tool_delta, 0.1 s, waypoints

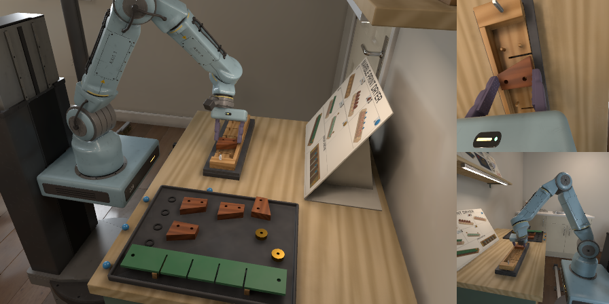R -19 515 918, -9 86 -50, -98 0 19, 58. Base. Camera 575, 1 53 85, 100 -2 0

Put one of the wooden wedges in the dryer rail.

R499501501500500500511 B500500500
